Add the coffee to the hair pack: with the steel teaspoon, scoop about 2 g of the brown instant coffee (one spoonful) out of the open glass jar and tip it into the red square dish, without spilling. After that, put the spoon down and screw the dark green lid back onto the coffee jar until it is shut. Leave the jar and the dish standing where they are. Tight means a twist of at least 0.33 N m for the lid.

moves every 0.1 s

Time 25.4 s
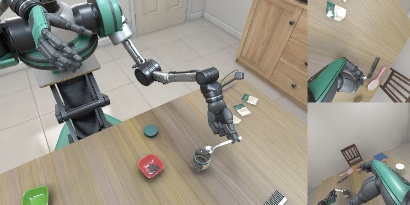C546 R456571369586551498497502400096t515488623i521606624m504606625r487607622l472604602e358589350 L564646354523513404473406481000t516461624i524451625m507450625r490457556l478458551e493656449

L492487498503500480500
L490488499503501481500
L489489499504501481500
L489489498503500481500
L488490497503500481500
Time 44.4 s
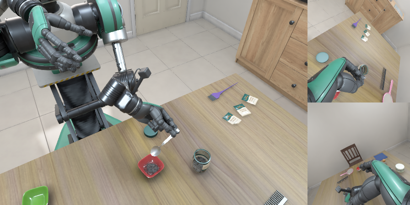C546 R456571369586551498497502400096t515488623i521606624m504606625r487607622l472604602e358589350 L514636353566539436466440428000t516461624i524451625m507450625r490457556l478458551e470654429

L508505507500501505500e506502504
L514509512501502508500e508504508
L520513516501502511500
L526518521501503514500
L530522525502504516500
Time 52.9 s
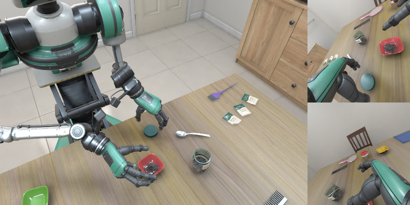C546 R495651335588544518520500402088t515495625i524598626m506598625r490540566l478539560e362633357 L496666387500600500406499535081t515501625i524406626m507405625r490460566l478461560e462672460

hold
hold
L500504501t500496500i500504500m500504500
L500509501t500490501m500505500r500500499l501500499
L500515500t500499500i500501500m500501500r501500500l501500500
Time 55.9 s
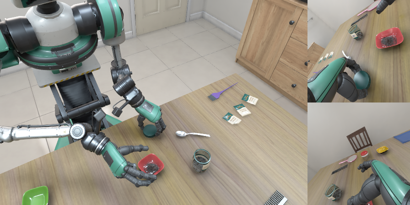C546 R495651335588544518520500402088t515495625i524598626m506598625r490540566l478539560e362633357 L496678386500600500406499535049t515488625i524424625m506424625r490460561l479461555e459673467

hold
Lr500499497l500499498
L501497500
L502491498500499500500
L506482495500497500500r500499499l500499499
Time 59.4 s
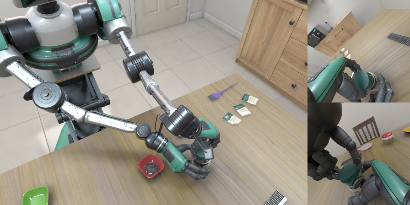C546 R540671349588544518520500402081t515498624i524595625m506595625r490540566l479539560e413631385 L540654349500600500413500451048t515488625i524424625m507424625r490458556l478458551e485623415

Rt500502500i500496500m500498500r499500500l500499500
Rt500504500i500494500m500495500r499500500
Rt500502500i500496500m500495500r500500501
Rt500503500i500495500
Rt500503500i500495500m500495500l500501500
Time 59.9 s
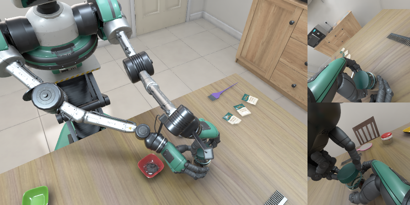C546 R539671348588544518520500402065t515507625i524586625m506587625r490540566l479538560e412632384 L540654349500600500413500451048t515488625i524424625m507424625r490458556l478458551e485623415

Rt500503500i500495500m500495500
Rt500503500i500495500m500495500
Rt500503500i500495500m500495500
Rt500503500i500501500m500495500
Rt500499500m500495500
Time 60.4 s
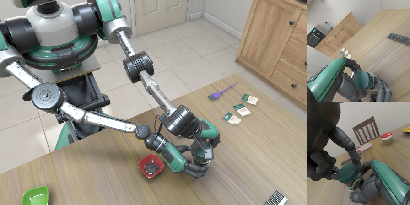C546 R539671348588544518520500402056t515510625i524580625m506581625r490540566l478539560e412632384 L540654349500600500413500451048t515488625i524424625m507424625r490458556l478458551e485623415

Rt500508499i500495499m500496499r500500499
Rt501524496i499487498m500490497r500500497l501500498
Rt503539491i499480497m500483495
Rt503540490i498481497m500482495r500500497l501500497
Rt503541489i498478496m499479494r500500497
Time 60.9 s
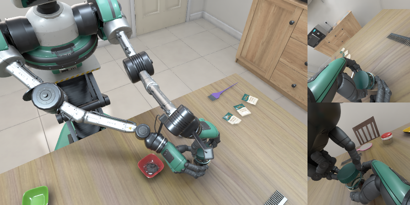C546 R539671348588544518520500402052t515512624i524579625m506579625r490540564l479539558e412632384 L540654349500600500413500451048t515488625i524424625m507424625r490458556l478458551e485623415

Rm499479494r500500497l501500498
Rr500500497l500500498
Rt504541488r500500497l500500498
hold
Rr500501497l500501498 L501500500
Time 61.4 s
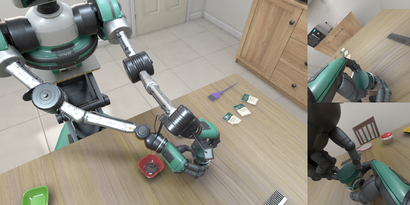C546 R539671348588544518520500402051t515512625i524578625m506579625r490540560l479540554e412632384 L540654349500600500413500451048t515488625i524424625m507424625r490458556l478458551e485623415

L502501500500499500500
L502503500
Rr500501499l500501498 L502505500500499500500
L502507500
L502508500
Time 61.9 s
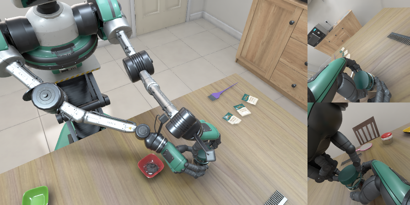C546 R539671348588544518520500402051t515512624i524578625m506579625r490541557l478541551e412632384 L541657349500600500414500449048t515488625i524424625m507424625r490458556l478458551e485621414

Rr499501499 L501508500
L500507500
L500506500500505500500
L500505500500515500500t506459488m499521493r500499499
L501505500501528501500
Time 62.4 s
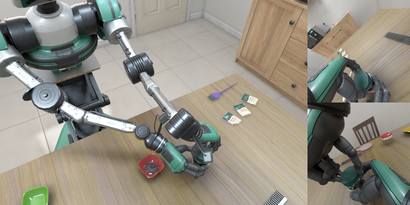C546 R539671348588544518520500402051t516513624i524579625m506579625r490542556l478541551e412632384 L541659349500600499411499454048t514487624i524424625m507424625r490458556l478458551e486626416

L502502499500541501500
L501501499500549501500
L501501499499552500500e522531539
L501501499499553500500
L500502499499553501500
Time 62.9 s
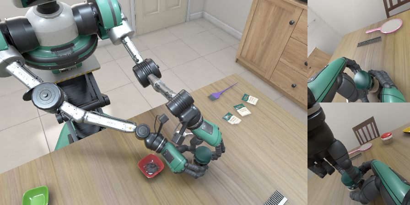C546 R539671348588544518520500402051t516513624i524579625m506579625r490542556l478541551e412631384 L541659348500600500407500537048t517488625i524424625m506425625r490457556l478458551e494643433

L500502499499553501500
L500502499499553501500
L499502499499553501500t501459488m500519494
L499501499499553501500
L499501499499547501500
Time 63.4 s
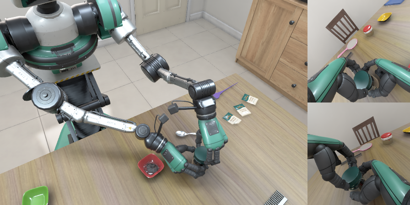C546 R539671348588544518520500402051t516513624i524579625m506579625r490542556l478541551e412632384 L541659348500600501474499596048t517488625i524424625m506425625r490457556l478458551e502642441

L499501500499537501500
L499501500499524501500t500478496i499511498m500510497
L499501500499512501500t501500500i499500500m500501500
Lt500501500i500499500m500499500
Lt500501500i500498500m500498500
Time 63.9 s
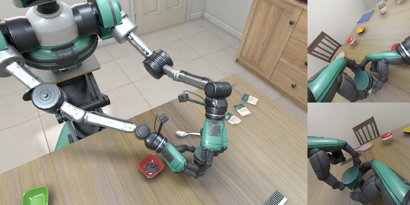C546 R539671349588544518520500402051t515513624i524579625m506579625r490542556l478541551e412632384 L540660348500600500512500599052t517491624i523423625m506424626r490457556l478458551e504637439

Lt500501500i500498500m500498500
L500500500t500501500i500497500m500497500
Lt499505500i500492500m500491500r500501504l501502502
Lt499507500i500489500m500488500r500501503l500501502
Lt499505500i500492500r500502507l500501504
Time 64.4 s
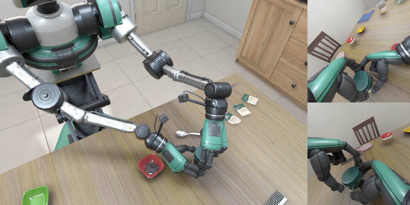C546 R539671348588544518520500402051t515513624i524579625m506579625r490542556l478541551e412632384 L540660348500600500511500599065t516495624i523416626m506414626r490458558l478459552e504637439

Lt499502500i500494500r500501504l500501503
Lt499499500i500494500m500499500l501503504
Li501494500r500500502l501502503
L500499500500495500500i501493499l501500504
L500499501500488500500r500500502
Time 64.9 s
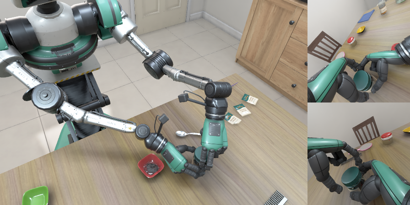C546 R539671348588544518520500402051t516513624i524579625m506579625r490542556l478541551e412631384 L540660348500600500509500600070t515496624i524413626m506410626r490459564l479461558e504638439

L500499502500475500500i500493499r500500502
L500500501501460499500i500494499
L500500500501450499500i500499500
L500500500501446499500i500503501
Rt502540488i498478495r500501500 L500499500500445499500
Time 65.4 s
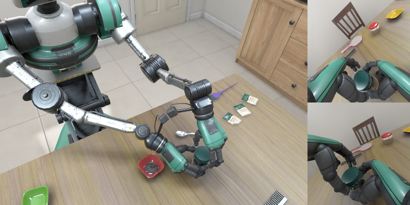C546 R539671348588544518520500402051t516513624i524579625m506579625r490542556l478541551e412632384 L541660348499600500452499588073t515496624i524407625m506410626r490459565l479461560e500645441

L499499500501446498500i500503500
L498499500501446498500e486488473
L499499501501446499500e490478470
L500499501501446499500
L499499501502447499500
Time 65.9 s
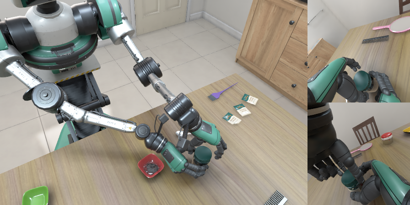C546 R539671348588544518520500402051t515512624i524578625m506579625r490543556l478541551e412631384 L541660349499600499400499502071t515496624i524410625m506410626r490459565l479461560e493638428

L498499500502453499500
L498498500502462498500
L498498501501475499500
hold
hold
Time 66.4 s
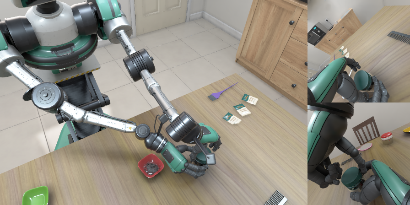C546 R539671348588544518520500402051t515512624i524578625m506579625r490543556l478541551e412631384 L541659348500600499415499447071t515496624i524410625m506410626r490459565l479461560e486620414

hold
Lt500495500i500506500m500505500
hold
Li500506500m500505500
Lt500496500i500506500m500505500
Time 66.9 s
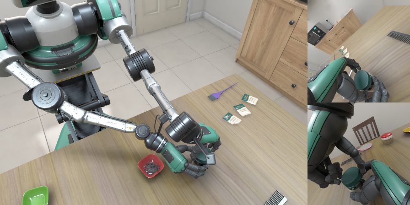C546 R539671348588544518520500402051t515512624i524578625m506579625r490543556l478541551e412631384 L541659349500600500415499448061t515492624i524416625m506415626r490459565l479461560e486620414

Lt500496500i500506500m500505500
Rt504541489m500479494 Lt500496500i500505500m500505500
Lt500496500i499500500m500505500
Lt500501500m500506500
Lt500494500i499503500m500503499
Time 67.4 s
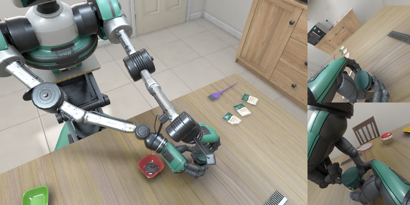C546 R539671348588544518520500402051t515512624i524578625m506579625r490543556l478541551e412631384 L541659349500600500415499448053t515488624i524420625m506421626r490459565l479461560e486620414

Lt501478497i499511499m500510497r500500498l500500498
Lt503464491i499518497m500516494r500500497
Lt503460489i499520496m499519494l501500497
Lt504460488i498522496m499521494r500500497
Li498523495r500500497l501499498
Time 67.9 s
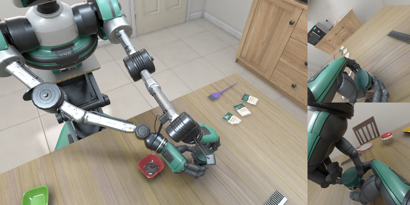C546 R539671348588544518520500402051t516512624i524578625m506579625r490543556l478541551e412631384 L541660349500600500415499448048t515485624i524422625m505423625r490460562l479461557e486620414

Ll500500498
Lr500500497l500500498
hold
Li497522495r500499497l500499498
hold
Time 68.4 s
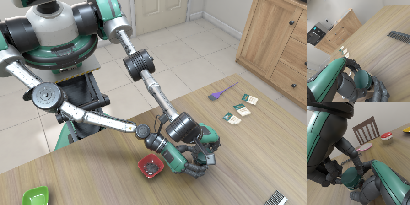C546 R539671348588544518520500402051t516512624i524578625m506579625r490543556l478541551e412631384 L541660349500600500415499448048t515485624i524422625m505423625r490459558l479460554e486620414

Lr500499498l500499498
L500498501
hold
Lr500499499l500499499
hold
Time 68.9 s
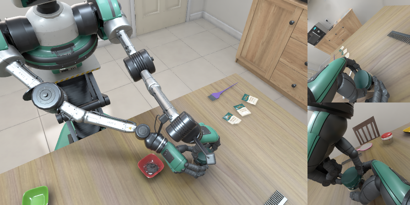C546 R539671348588544519521500402051t516512624i524578625m506579625r490543556l478541551e412631384 L541660349500600500415499448048t515485624i524422625m505423625r490458556l478459552e486620415

L499498500500501500500
L500499500500507500500
L500499500500516500500
L501500500500531500500
R500499501 L501500500499544501500e518544535
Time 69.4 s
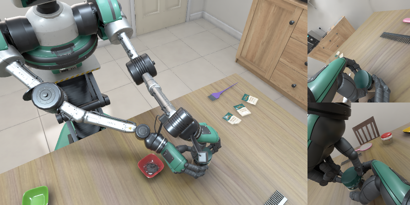C546 R539671348588544518520500402051t517512624i524578625m506579625r490543556l478541551e412631384 L541660348500600500405500469048t516485625i523422625m505424625r490458556l478458551e488630420

L501500501499551501500
L501500500500553501500
L501500500500554501500
L501500500499555501500
L501500500499555502500
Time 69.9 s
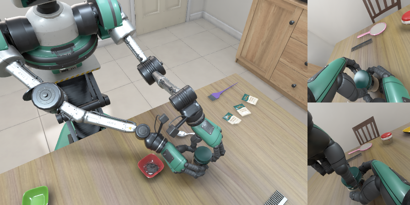C546 R539671348588544518520500402051t517512624i524578625m506578625r490543556l478541551e412631384 L541660349500600501418499558048t516485625i523422625m505424625r490458556l478458551e498644438

L501500500499554502500
L501500500499549502500
L500500500498542502500t501460487m501519494r499499500
L500500499499535502500
L500500500499529501500
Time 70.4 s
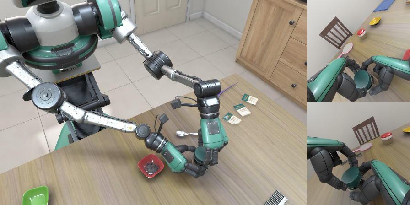C546 R539671348588544518520500402051t516512624i524578625m506578625r490543556l478541551e412631384 L541660348500600501486499599048t516485624i524422625m506424625r490457556l478458551e505640442

L500499500499524501500
L499500500499520501500
L499499500500519501500
L499499500500517500500
L499499500500511500500
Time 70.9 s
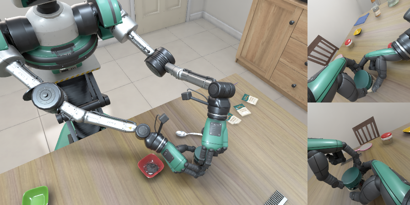C546 R539671348588544518520500402051t516512624i524578625m506578625r490543556l478541551e412631384 L541660348500600500522500597048t516485624i523422625m506424625r489457556l478458551e506634439

L499500501500505500500
hold
L500499501
L500499500500501500500
L500499500500507500500
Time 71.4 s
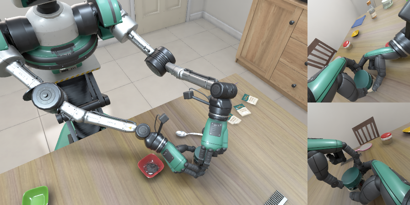C546 R539671348588544518520500402051t516511625i524578625m506578625r490543556l478541551e412632384 L541660348500600500526500597048t517485624i523422625m506424625r489457556l478458551e506633438

L499499500500513500500
L499499501500517501500t499460488i498523495
Rt501542488m500481494 L498499501500517501500
L498499501500512500500
hold
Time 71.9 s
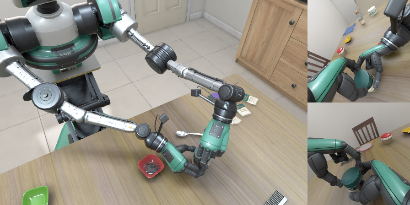C546 R539671348588544517519500402051t516511625i524577625m506577625r490543556l478541551e412632384 L541660348500600500546500589048t518485624i523421625m505424625r489457556l478458551e507626433

Lt496460487m501518494
hold
L499500501500502500500
L499500501500506500500
L499500501500510501500
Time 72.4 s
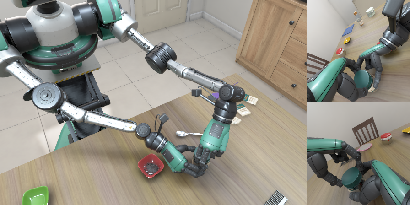C546 R539671348588544517519500402051t516511625i524577625m507577625r490543556l478541551e412632384 L541660348500600500550500587048t518485624i523421625m506424625r489457556l478458551e507625433

L499499501500512501500t495460487
L499499501500512500500
hold
Lt494460487
hold
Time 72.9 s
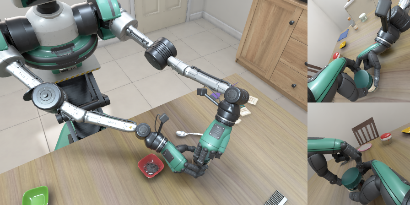C546 R539671348588544517519500402051t516511625i524577625m507577625r490543556l478541551e412632385 L541660348500600500560500580048t518485624i522421625m506424625r489457556l478458551e506618429

L499500501500502500500
Lt493460487
hold
Lt497468492i500518497m500514496
Lt497487498i500507499m500506499
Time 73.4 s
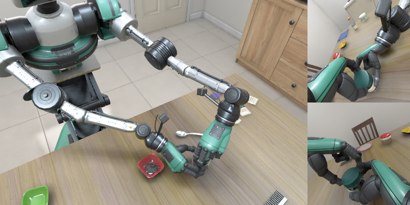C546 R539671348588544517519500402051t517511625i524577625m507577625r490543556l478541551e412632385 L541660348500600500560500580048t518485624i523421625m506424625r489457556l478458551e506617429

Lt500501500i500499500m500499500
Lt499501500
Lt498501500i500499500m501498500
Lt498501500i500498500m501498500
L499499501t498505500i500495500m500495500r500500501l500500501
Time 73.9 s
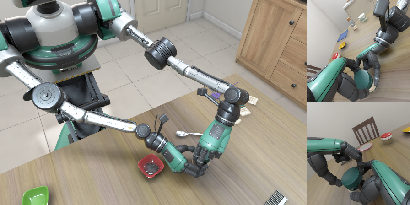C546 R539671348588544518520500402051t515511625i524577625m507578625r490543556l478541551e412631384 L541660348500600500561500579053t520488625i522419625m506422625r489457556l478458551e506617429

Lt497509499i501490500m500489500r500503503l501502503
Lt497506500i501493500m500491500r500502506l501503504
Lt497502500i501498500m501496500r500500504l500501504
Lt498499500i501502500r500500503l500500503
Lt499498500r500500502l500500503
